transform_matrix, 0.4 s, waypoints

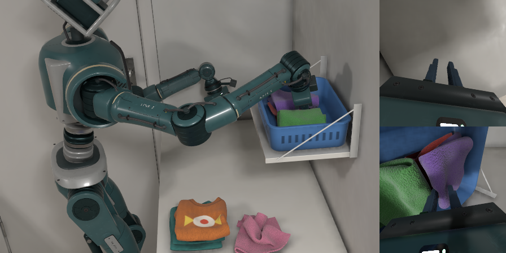R 610 -335 1165, 39 50 -77, 19 78 60, 26. L 543 180 868, 24 -28 -93, -75 -66 0, 24. Base. Camera -25 -1564 1845, 20 85 -48, 96 -27 -8
right matrix: -0.899 0.188 0.395 0.610 0.382 0.778 0.499 -0.335 -0.213 0.599 -0.772 1.165; gripper: 0.026
left matrix: 0.611 -0.754 0.239 0.543 -0.701 -0.657 -0.280 0.180 0.368 0.004 -0.930 0.868; gripper: 0.024
base: 0.000 0.000 0.000

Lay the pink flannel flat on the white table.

right matrix: -0.899 0.190 0.394 0.609 0.381 0.783 0.491 -0.338 -0.215 0.592 -0.777 1.172; gripper: 0.031
left matrix: 0.612 -0.754 0.239 0.543 -0.701 -0.657 -0.280 0.179 0.368 0.004 -0.930 0.869
